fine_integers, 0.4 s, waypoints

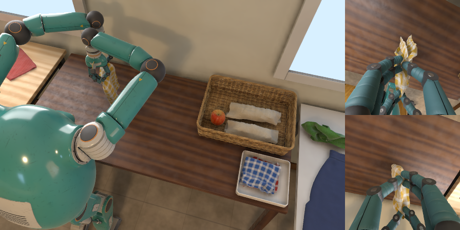R 421 -53 1038, -3 0 -100, -31 95 1, 0, tips 0 -8 146, 12 5 147, -12 6 147. L 525 -23 1037, -3 0 -100, 30 -96 -1, 0, tips 0 8 146, 12 -7 146, -12 -5 147. Base. Camera -381 -610 2050, 56 15 -81, 28 -96 2
42059,-5317,103816,4841,-30781,-76,0,0,-775,14593,1151,471,14699,-1151,572,14687,52460,-2274,103718,-30974,-4679,498,0,0,766,14589,1152,-707,14649,-1152,-518,14687,0,0,0

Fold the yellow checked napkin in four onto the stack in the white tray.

40700,-9240,107695,7413,-29928,-209,0,0,7,14245,1152,-198,14407,-1152,54,14462,50306,-4422,107310,-30322,-7290,875,0,0,35,14292,1152,-157,14433,-1152,118,14435,1,-10,0
